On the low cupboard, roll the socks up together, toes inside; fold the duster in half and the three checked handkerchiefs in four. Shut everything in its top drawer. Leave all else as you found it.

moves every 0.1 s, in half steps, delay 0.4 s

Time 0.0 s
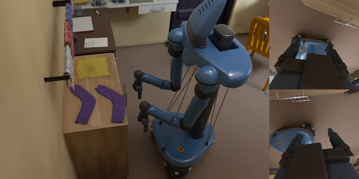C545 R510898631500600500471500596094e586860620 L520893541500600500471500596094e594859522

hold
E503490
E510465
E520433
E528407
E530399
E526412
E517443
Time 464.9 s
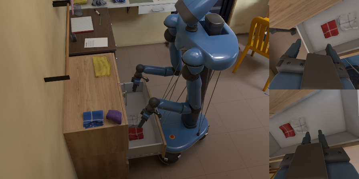C545 R501898644478597487497512599030e594849657 L517883540467594493538520590090e613849552

R496518491499464506500
R498520489499464504500
R498520489499464506500
R498520489495464507500
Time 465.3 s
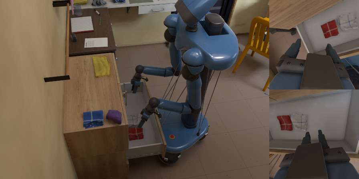C545 R500901642478595479468513594030e593849656 L517883540467594493538520590090e613849552

R500522490492466509500
R500522490490466510500
R498522487488468512500
R499522486485470514500
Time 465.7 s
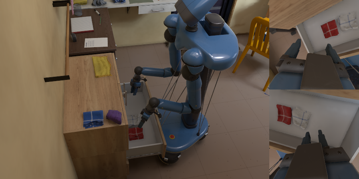C545 R500906640481594473443512581030e591849656 L517883540467594493538520590090e613849552

R499524486485468516500
R500526488485468514500
R501530486485470514500
R501532486485470514500
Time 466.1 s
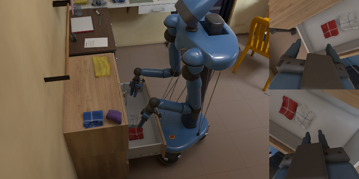C545 R500910638483591463425512565030e589850654 L517883540467594493538520590090e613849552

R502534488485468514500
R504540489483468513500
R504546489483472513500
R502556488482478511500
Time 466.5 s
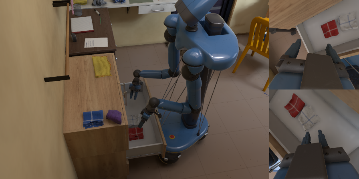C545 R499917634484583447409509541030e586850654 L517883540467594493538520590090e613849552

R502564490479484506500
R503562492479490504500
R503554494485494503500
R505552495487494504500
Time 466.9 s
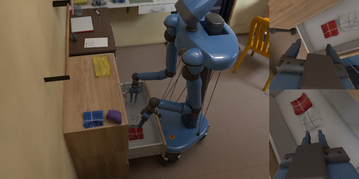C545 R500926631490574434402503518030e578851654 L517883540467594493538520590090e613849552

R503542494489496502500
R503522496
R502506500500498500500
R502500500
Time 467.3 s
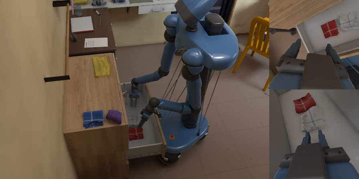C545 R500939629494563422400501509030e563851658 L517883540467594493538520590090e613849552

hold
hold
R506498489514496501528
R512494478531492499500
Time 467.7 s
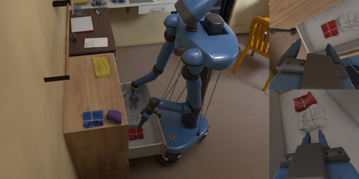C545 R501945629495559419400500507030e553850661 L517883540467594493538520590090e613849552

R517490475536492501500
R515490474534492502500
R513496472534492502500
R513500472534492502500
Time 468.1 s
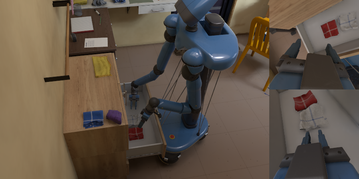C545 R501945629495560420400500506030e557850660 L517883540467594493538520590090e613849552

R514500470534492502500
R514502468534492504500
R516504466534492504500
R514506466534492504500
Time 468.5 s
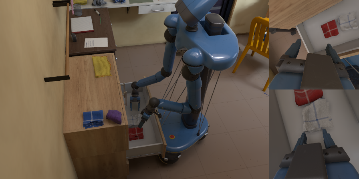C545 R504943623499579439400498499058e571852656 L517883540467594493538520590090e613849552

R513506464532492504500
R515506462531492506500
R517510460533492506500
R515510460532494504500
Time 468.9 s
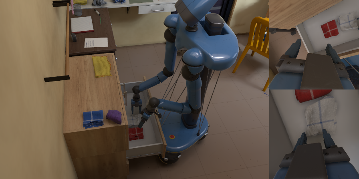C545 R508944615500594466400497491058e575851657 L517883540467594493538520590090e613849552

R509504475520496502500
R503500492
R502500500500500500500
hold
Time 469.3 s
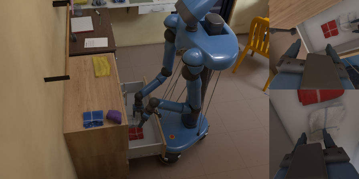C545 R511946606497600491401496484058e570852655 L517883540467594493538520590090e613849552

R500502502
R500516502
R500528500
R500528500
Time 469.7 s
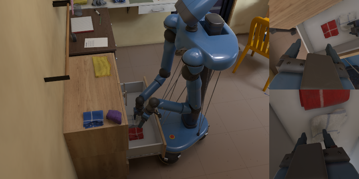C545 R512947603496600500402496482058e567851651 L517883540467594493538520590090e613849552

R500524500498500502500
R500520500
R500514500
R500510500
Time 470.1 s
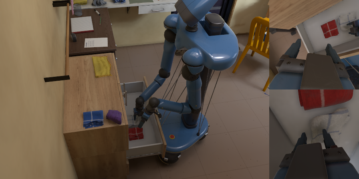C545 R512949603496600500402496482058e565851650 L517883540467594493538520590090e613849552

R500506500
R498502500
hold
hold
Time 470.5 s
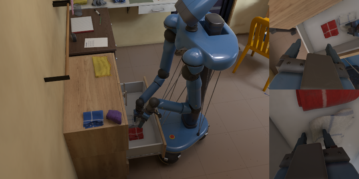C545 R512955603496600499402496482058e564851649 L517883540467594493538520590090e613849552

R502502500
R502504500
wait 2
R500504500
R500506500
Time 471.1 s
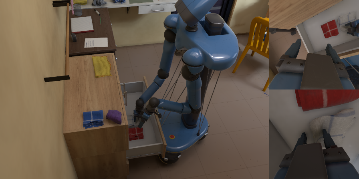C545 R512956603495600499402495482058e563851648 L517883540467594493538520590090e613849552

hold
hold
R500506500500500500494
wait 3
R502506502500500498494
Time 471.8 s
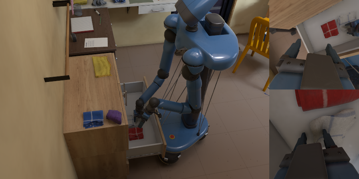C545 R512956603496600499402496482058e563851648 L517883540467594493538520590090e613849552

R500506502
R500506502500500500494
R498506500
R498506502498500500493
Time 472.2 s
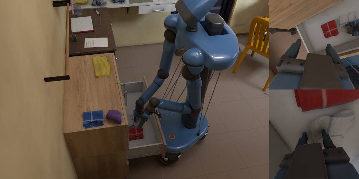C545 R512956603495600499402495482052e563851648 L517883540467594493538520590090e613849552

R494506501
R496506501500500500493
R496506499
R498504502500500500494
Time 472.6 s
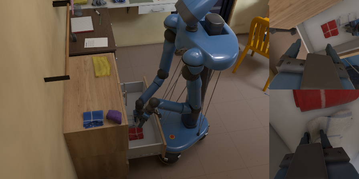C545 R511956603495600499402495482041e562851647 L517883540467594493538520590090e613849552

R496504501
R496506501500500500494
R494506501500502502500
R494506501499502504492
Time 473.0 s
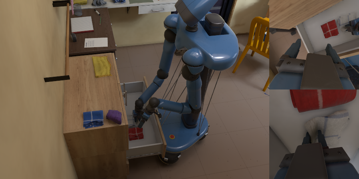C545 R509956603494600499402493482027e562851647 L517883540467594493538520590090e613849552

R494506499499500504492
R496506501
R492504501498500502500
R490504498
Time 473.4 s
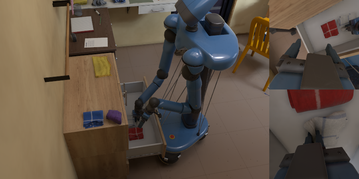C545 R508956603492600499402492482015e561851647 L517883540467594493538520590090e613849552

R492504499
hold
hold
hold
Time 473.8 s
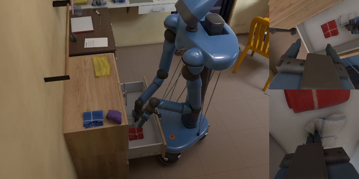C545 R507955602490599498402489482007e561851647 L517883540467594493538520590090e613849552

hold
R500502500
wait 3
R500498500
R500494500
R498488502501500496500
R496482501501500494500
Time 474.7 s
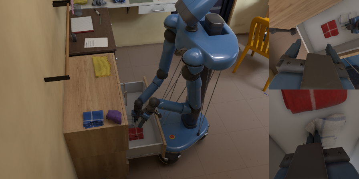C545 R506955602489599498402489482007e561850646 L517883540467594493538520590090e613849552

R494480499501500494500
R496478499503498494500
R494476499
R494476501500500498500
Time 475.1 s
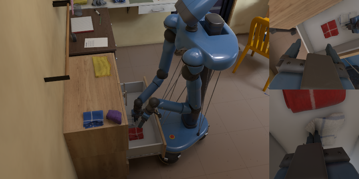C545 R505953602491600498402491482006e561851647 L517883540467594493538520590090e613849552

R492474501
R490472500500500502500
R492470501
R494472501
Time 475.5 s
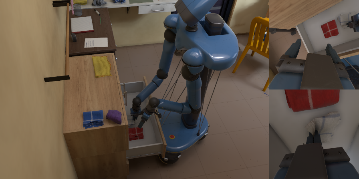C545 R504949602494600499402494481006e561851647 L517883540467594493538520590090e613849552

R496482499
R498494500
hold
hold
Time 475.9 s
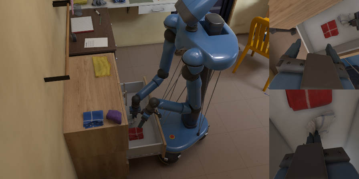C545 R502942602494600499402494481006e563851649 L517883540467594493538520590090e613849552

hold
R498484500500500502500
R496468499499500504500
R496462499
R496462501500502502500
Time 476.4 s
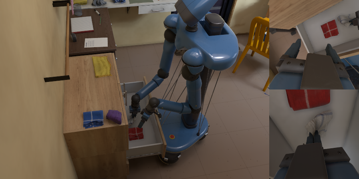C545 R502941602494600499402494481006e563851649 L517883540467594493538520590090e613849552

R498462502500502502500
R498460502500500502500
R498458500499500504500
R500456500
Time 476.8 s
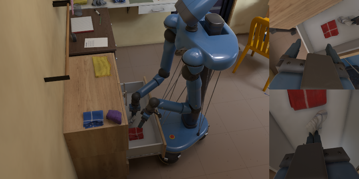C545 R501934602492600498402492482006e565851651 L517883540467594493538520590090e613849552

R502456502499500504500
R502454502499500504500
R506454503499500504500
R508452501499500504500
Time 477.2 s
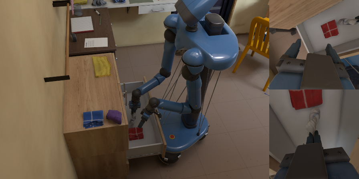C545 R500926602490599498402490482006e568851653 L517883540467594493538520590090e613849552

R511450504499500504500
R513450504499500504500
R515448505499500504500
R515450505499500504500
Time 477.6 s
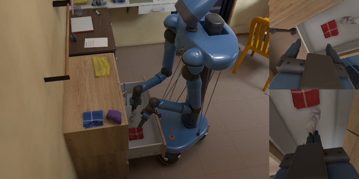C545 R501916603487599497402486483006e571852655 L517883540467594493538520590090e613849552

R510470502
R504490501
hold
hold
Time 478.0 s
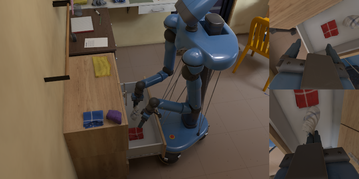C545 R505903604483599497403483483006e574851658 L517883540467594493538520590090e613849552

hold
hold
hold
hold
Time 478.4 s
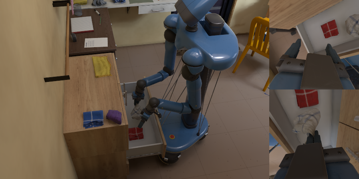C545 R505900604483598496403482483006e575851659 L517883540467594493538520590090e613849552

hold
hold
hold
hold
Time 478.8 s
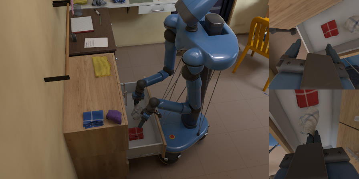C545 R505901604483598496403482483006e575851659 L517883540467594493538520590090e613849552

hold
L500498500
R500494500 L500492500
R500484500e500486500 L500484500e500484500
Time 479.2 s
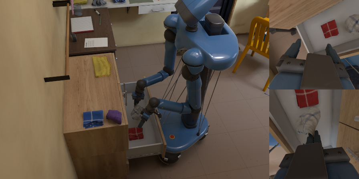C545 R505901604483598496403482483006e575851659 L517883540467594493538520590090e613849552

R500474500e500472500 L500476500e502472500
R500468500e500464500 L500468500e502462500
R500460500e500460500 L502460500e502460500
R500452500e500458500 L500452500e500458500
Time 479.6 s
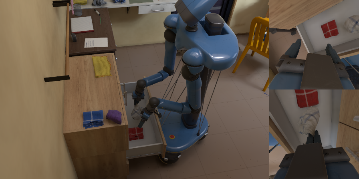C545 R505900604483598496403482483006e575851659 L517882540467594493538520590090e613849552

R500446500e498458500 L500446500e498460500
R500452500e500460500 L500452500e498460500
R500460500e500460500 L500460500e500460500
R500462500e500460500 L500462500e502460500
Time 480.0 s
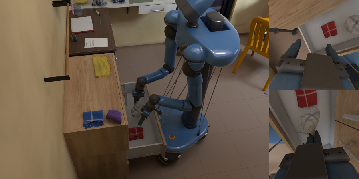C545 R505893604483598496403482483006e575844659 L517875540467594493538520590090e613841552

R500460500e500460500 L500460500e502460500
R500458500e500460500 L500458500e500460500
R500460500e500460500 L500460500e500460500
R500462500e500460500 L500462500e502460500
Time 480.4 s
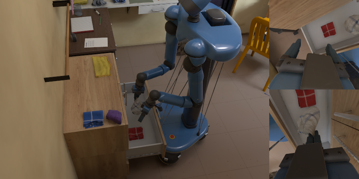C545 R505881604483598496403482483006e575835659 L517863540467594493538520590090e613832552

R500460500e500460500 L500460500e502460500
R502460500e500460500 L500460500e502460500
R500458500e500460500 L500458500e500460500
R500460500e500460500 L500460500e502460500
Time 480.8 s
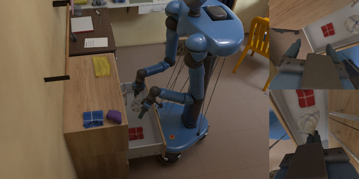C545 R505872604483598496403482483006e575826659 L517854540467594493538520590090e613823552

R500458500e500460500 L500458500e500460500
R500460500e500460500 L500460500e502460500
R500460500e500460500 L500460500e502460500
R500460500e500460500 L500460500e502460500
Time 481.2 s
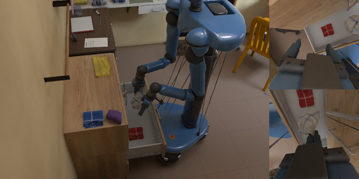C545 R505864604483598496403482483006e575817659 L517847540467594493538520590090e613814552

R500460500e500460500 L500460500e502460500
R500460500e500460500 L500460500e500460500
R500462500e500460500 L500462500e502460500
R500460500e500460500 L500460500e502460500
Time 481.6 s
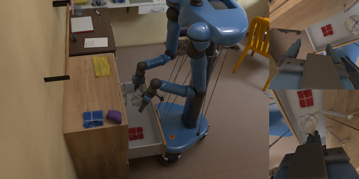C545 R505854604483598496403482483006e575808659 L517836540467594493538520590090e613805552

R500460500e500460500 L500460500e502460500
R500460500e500460500 L500460500e502460500
R500462500e500460500 L500462500e502460500
R502468500e502460502 L500468500e504458501
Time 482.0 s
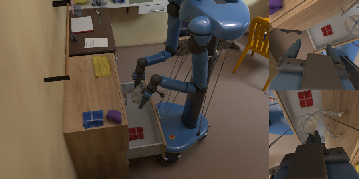C545 R505846604483598496403482483006e575799659 L517829540467594493538520590090e613796552

R502476500e502466502 L500478500e504466501
R500486500e500480500 L500486500e502480500
hold
hold
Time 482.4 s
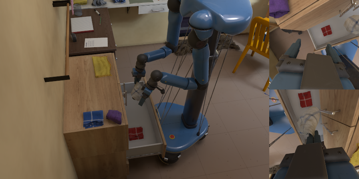C545 R505837604483598496403482483006e575790659 L517819540467594493538520590090e613787552

hold
hold
hold
R501470494499500504500
R501442486499500508500
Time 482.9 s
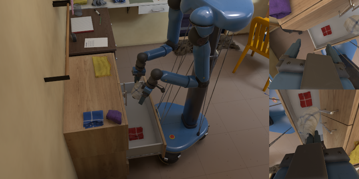C545 R505835604483598497403482483006e575785659 L517817540467594493538520590090e613782552

R499434482500500510500
R497436481500500510500
R497436481499500508500
R495436481499500508500
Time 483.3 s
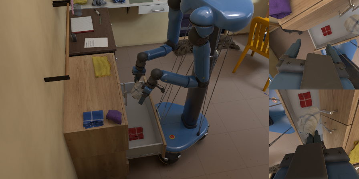C545 R505834604482598496403482483006e575785659 L517817540467594493538520590090e613783552

R495438481498500510500
R493438480498500510500
R492432478498500510500
R486428475498500512500
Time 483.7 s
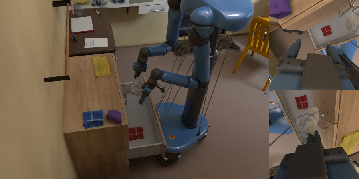C545 R505819600475597496405475483006e573785657 L517817540467594493538520590090e613783552

R483428472498500512500
R477430471496500513500
R472440473496500513500
R471456479498500512500
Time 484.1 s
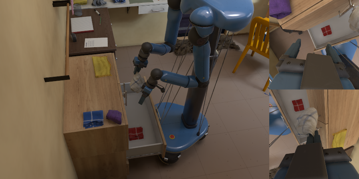C545 R503803595467594494407466483006e568785652 L517817540467594493538520590090e613783552

R468476484
R464492487502500498500
R455502488503500494500
R448506486501500494500
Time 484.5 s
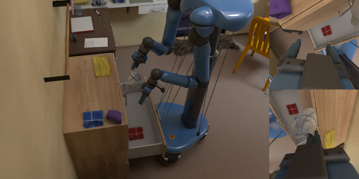C545 R499790590459591492411458484006e562784644 L517817540467594493538520590090e613783552

R444508486501500494500
R441510487501500496500
R443510488501500496500
R445510488501498494500
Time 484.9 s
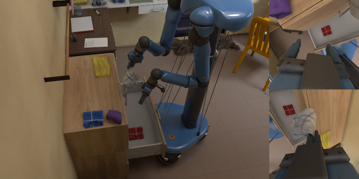C545 R492785586457590493412456484006e556782638 L517817540467594493538520590090e613783552

R447512490501500494500
R450516493501500496500
R452522493501500496500
R454526496501500494500
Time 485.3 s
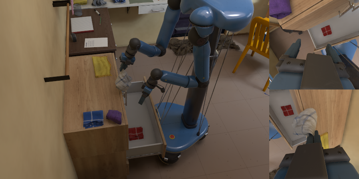C545 R478788583461592494410461484006e548779633 L517817540467594493538520590090e613783552

R456528494499500494500
R456532496499500494500
R456534496501500494500
R454534496501500496500
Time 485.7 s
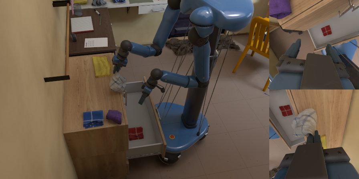C545 R466792581465594494408465483006e540776629 L517817540467594493538520590090e613783552

R456534494500500498500
R457532492500500498500
R455532492500500502500
R453534491499500504500
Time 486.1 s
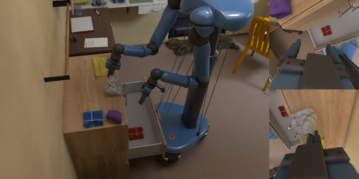C545 R457798580470595495406470483006e533772627 L517817540467594493538520590090e613783552

R453536491499500506500
R453534491499500506500
R455534492499500506500
R459530492499500506500
